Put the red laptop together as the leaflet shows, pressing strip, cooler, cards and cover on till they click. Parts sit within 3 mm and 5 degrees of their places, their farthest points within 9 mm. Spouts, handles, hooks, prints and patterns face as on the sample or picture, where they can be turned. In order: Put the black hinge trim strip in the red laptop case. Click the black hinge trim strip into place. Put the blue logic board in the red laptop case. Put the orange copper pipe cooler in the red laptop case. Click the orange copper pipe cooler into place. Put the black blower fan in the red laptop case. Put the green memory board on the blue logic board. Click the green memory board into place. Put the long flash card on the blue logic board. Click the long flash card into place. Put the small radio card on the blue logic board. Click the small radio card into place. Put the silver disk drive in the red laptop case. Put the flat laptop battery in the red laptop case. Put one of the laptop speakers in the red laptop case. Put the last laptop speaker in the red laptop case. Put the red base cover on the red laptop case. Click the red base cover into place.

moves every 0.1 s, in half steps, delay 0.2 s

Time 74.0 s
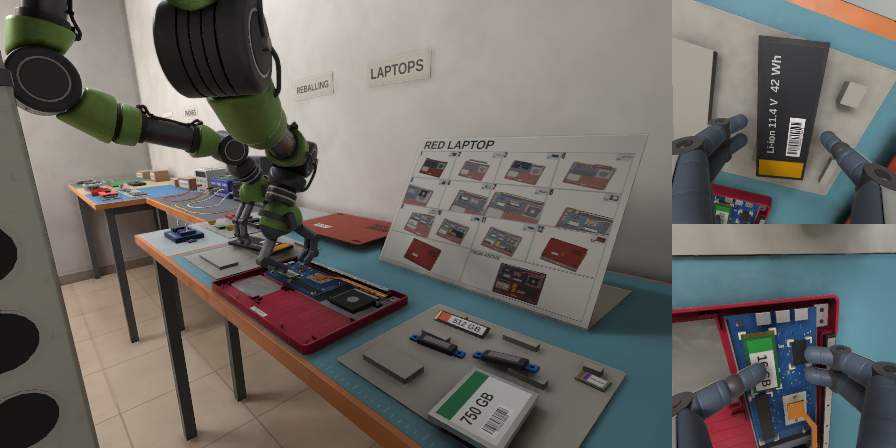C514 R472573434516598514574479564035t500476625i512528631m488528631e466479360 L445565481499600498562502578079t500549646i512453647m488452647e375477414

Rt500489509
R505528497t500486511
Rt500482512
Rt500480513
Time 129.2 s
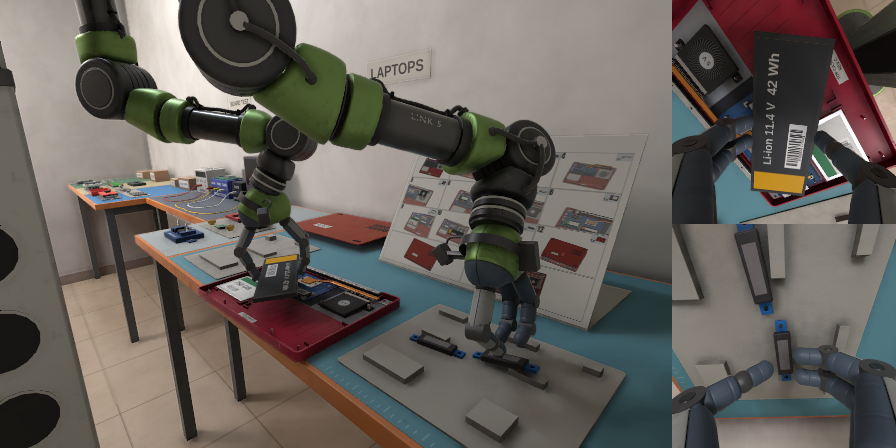C514 R545569348511599487572501569019t500481630i512518630m488517630e475480349 L468562407511599500401511488065t500541645i512459647m488459646e399480428

L514500447497452505500
L514502447497452505500
L514504449497454505500
L513510454497458505500
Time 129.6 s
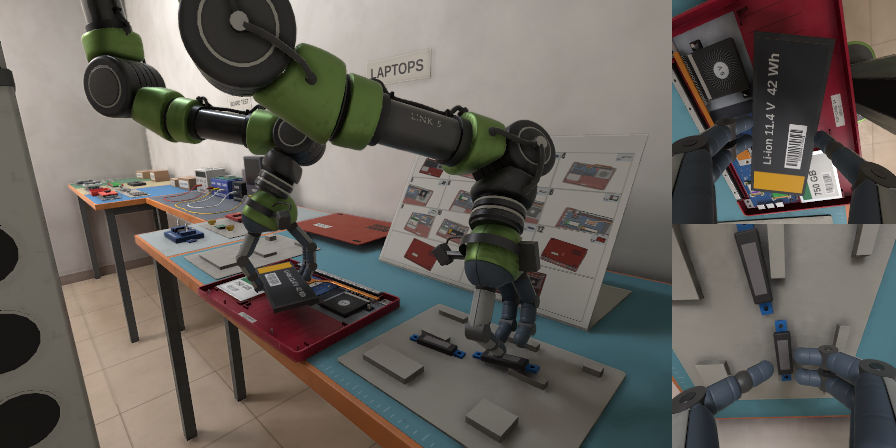C514 R545569348511599487572501569019t500481630i512518630m488517630e475480349 L471563398508600501408508461065t500541645i512459647m488459646e403480427

L511514460499462504500
L509514469499470504500
L505512478499480502500
L501508487498488500500
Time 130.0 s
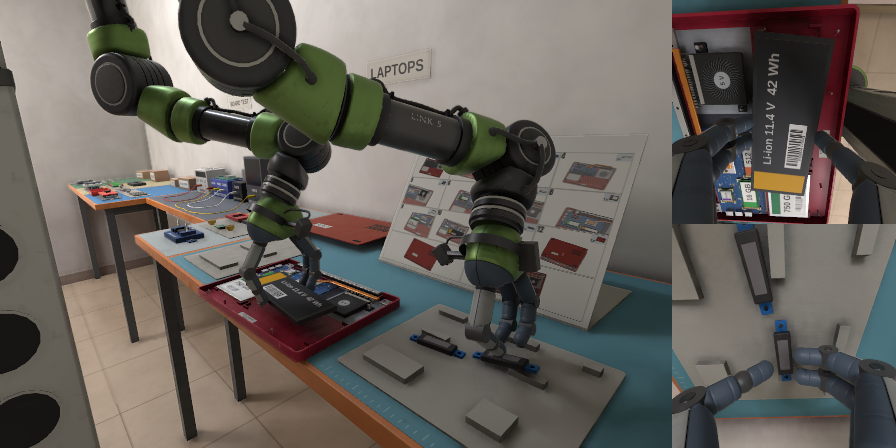C514 R545569348511599487572501569019t500481630i512518630m488517630e475480349 L474565390505600502421505438065t500541645i512459647m488459646e408479425

hold
hold
hold
hold
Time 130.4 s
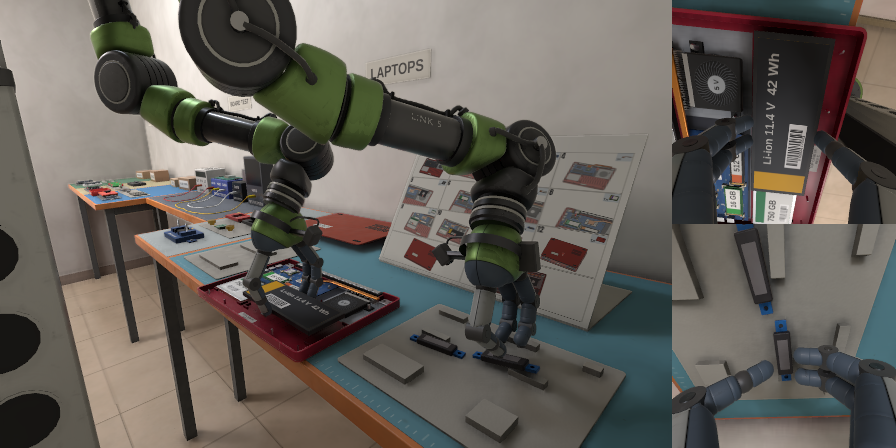C514 R545569348511599487572501569019t500481630i512518630m488517630e475480349 L475567387503600502428504431065t500541645i512459647m488459646e410479424

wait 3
R497498503 L497496503
hold
hold
L498498500
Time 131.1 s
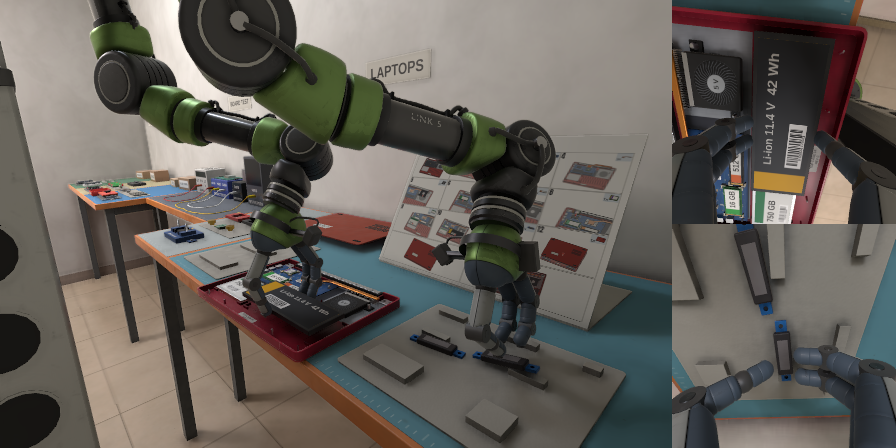C514 R545569349511599487572501569019t500481630i512518630m488517630e475480349 L475567387503600502428504431065t500541645i512459647m488459646e409479424

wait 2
L500504500499502496500
L500510502497502495500
L499514502
L499516502
